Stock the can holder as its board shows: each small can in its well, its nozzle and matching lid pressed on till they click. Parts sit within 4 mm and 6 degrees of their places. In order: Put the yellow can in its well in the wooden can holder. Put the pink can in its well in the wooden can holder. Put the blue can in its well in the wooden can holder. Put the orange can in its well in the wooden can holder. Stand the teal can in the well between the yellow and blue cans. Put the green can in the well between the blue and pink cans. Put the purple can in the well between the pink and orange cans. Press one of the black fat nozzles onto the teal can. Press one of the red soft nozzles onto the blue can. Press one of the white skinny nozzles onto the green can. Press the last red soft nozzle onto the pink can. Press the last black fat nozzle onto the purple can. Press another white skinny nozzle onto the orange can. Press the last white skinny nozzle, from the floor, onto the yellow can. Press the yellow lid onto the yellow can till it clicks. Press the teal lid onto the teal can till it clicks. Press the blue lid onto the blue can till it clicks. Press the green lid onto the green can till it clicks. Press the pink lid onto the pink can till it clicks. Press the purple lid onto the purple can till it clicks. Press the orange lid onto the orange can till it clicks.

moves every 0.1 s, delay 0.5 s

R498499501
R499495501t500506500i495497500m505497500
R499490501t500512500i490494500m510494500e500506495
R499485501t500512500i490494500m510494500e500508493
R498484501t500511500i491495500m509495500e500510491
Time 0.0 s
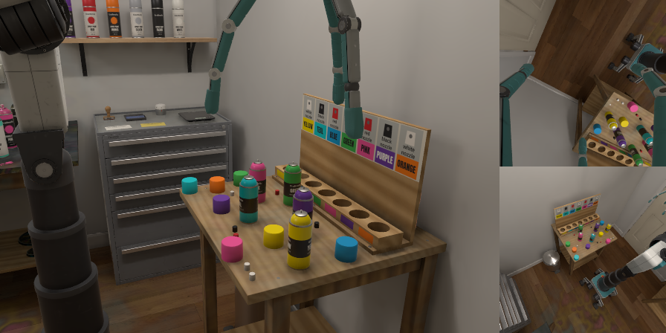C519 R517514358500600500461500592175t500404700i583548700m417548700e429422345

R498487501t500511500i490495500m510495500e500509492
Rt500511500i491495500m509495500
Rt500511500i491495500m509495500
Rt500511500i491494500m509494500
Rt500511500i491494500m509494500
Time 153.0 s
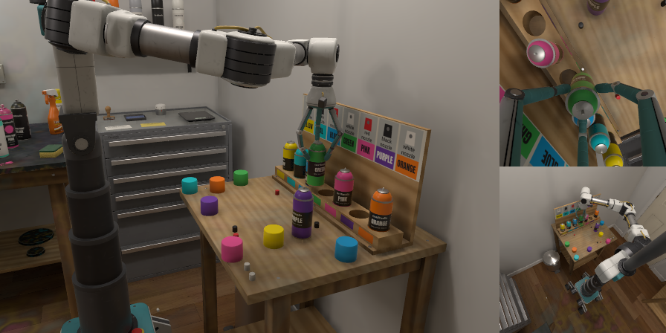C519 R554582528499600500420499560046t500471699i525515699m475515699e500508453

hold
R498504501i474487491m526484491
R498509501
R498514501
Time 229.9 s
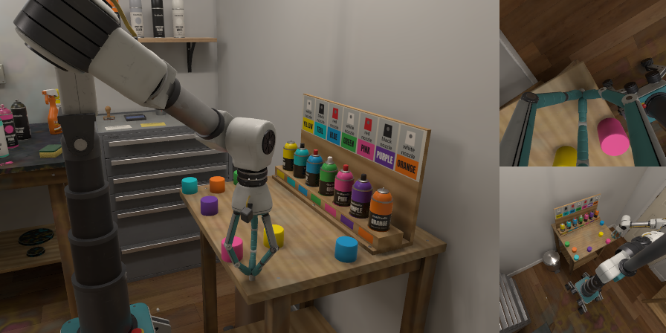C519 R504617433500600500420500560002t500492698i506503698m494503698e445492385

R507494505t500512496i484491493m515491493
R516487509t500513495i483490492m517490492
R531479517i482489491
R542474522
R550472527
R555470529
R556469530e539514523
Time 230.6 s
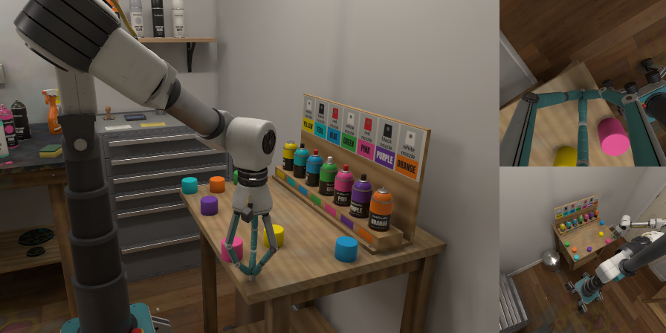C519 R505617433500600500420500560002t500492698i506504698m494504698e445493385

R557468531
R557467530
R557468530
R557468530
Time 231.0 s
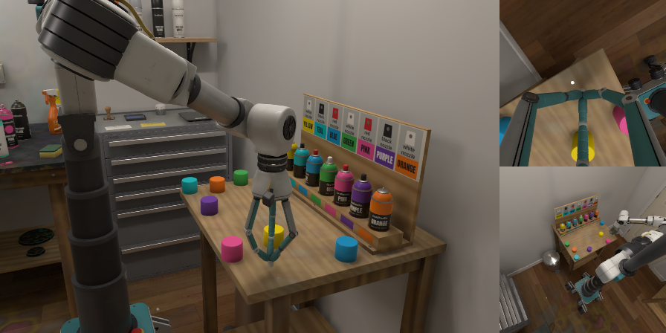C519 R516610439500600500420500560002t500492698i506504698m494504698e451496388

R557468530
R556468530e543503543
R556469530
R556468531
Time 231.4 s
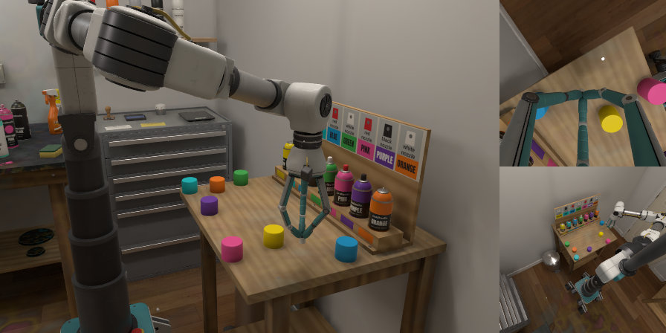C519 R535601449500600500420500560002t500492698i506504698m494504698e464501396

R556469530
R554469529
R550472527
R540480522
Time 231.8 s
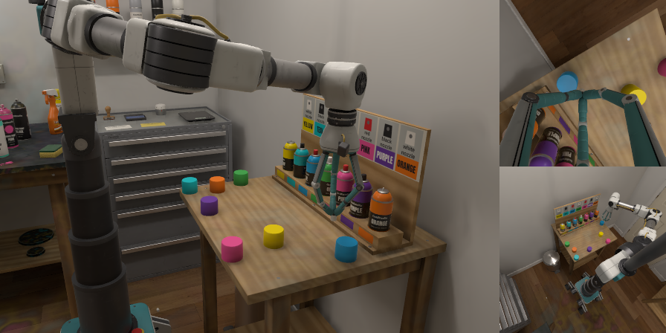C519 R553591458499600500420499560002t500492698i506504698m494504698e477503408

R528489516
R515496509
R507498504
hold
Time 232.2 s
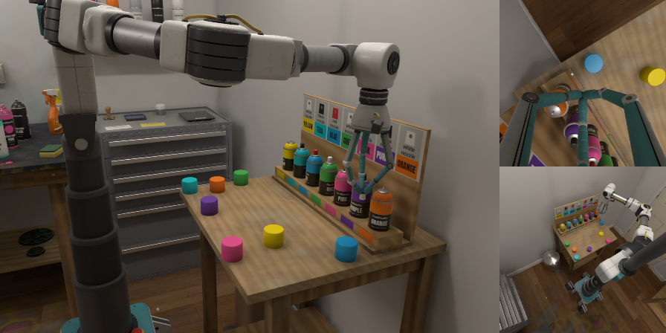C519 R571582467499600500420499560002t500492698i506504698m494504698e490503425

R499498501
hold
hold
R498501501
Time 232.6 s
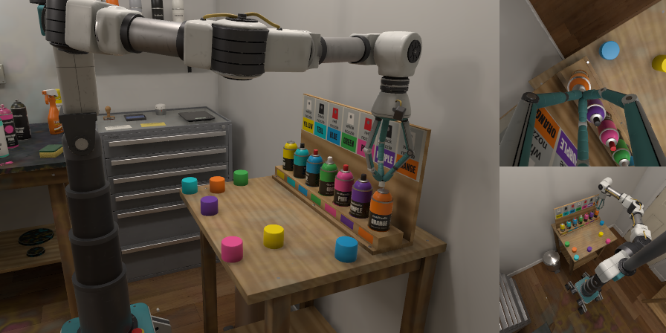C519 R583578473499600500420499560002t500492698i506504698m494504698e497502439

R498504501
R498506501
R498507501
R498507501
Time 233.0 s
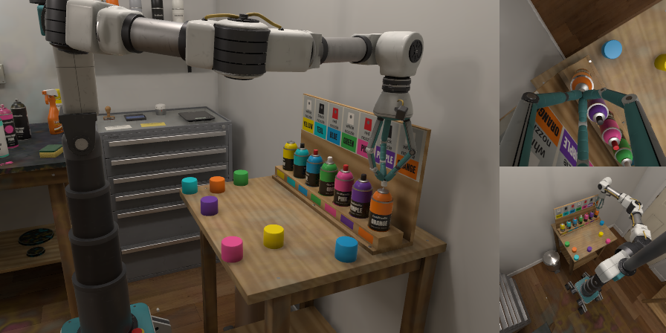C519 R584578473500600500420500560002t500492698i506504698m494504698e497502440

R498508501e501501504
R498510501
R498513501
R499515501
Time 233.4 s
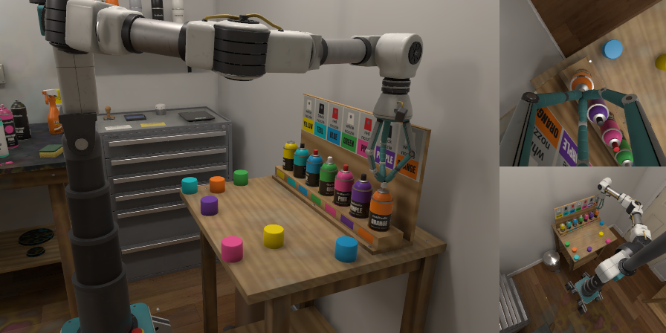C519 R584579473500600500420500560002t500492698i506504698m494504698e497503440

R499516501
R499516501
R498513500
R498510500
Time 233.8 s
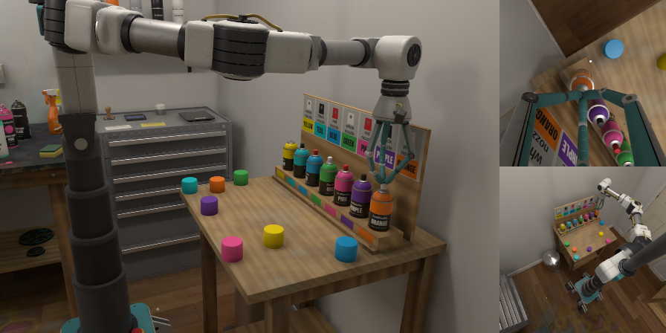C519 R584580474500600500420500560002t500492698i506504698m494504698e497502440

R499506500
R498502500
R498498500
R498495500
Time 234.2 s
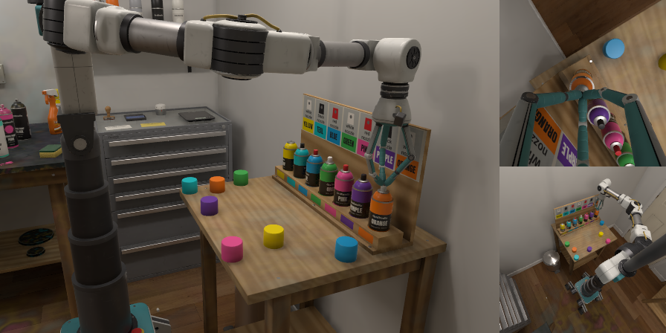C519 R584581474501600500420501560002t500492698i506503698m494503698e497503441

R498493500
R498491501
R497490501
R497491501
